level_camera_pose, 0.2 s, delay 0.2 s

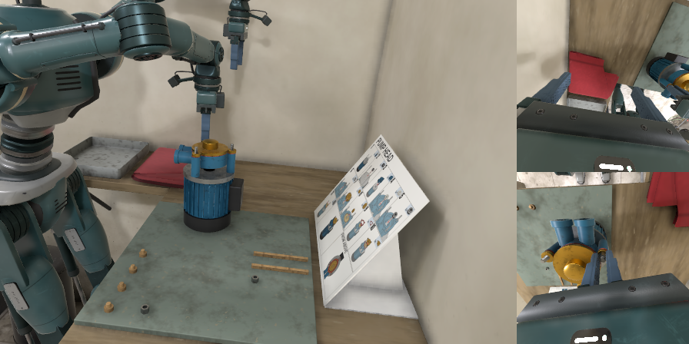R -114 313 1001, 0 100 0, -11 0 99, 13. L -56 157 1281, 0 100 0, -8 0 -100, 110. Base. Camera 553, 3 38 93, 100 -8 0
R471578500500600500489500599013 L486539570500600500492500400110 B500500500

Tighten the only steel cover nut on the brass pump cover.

R471578500500600500529500596007
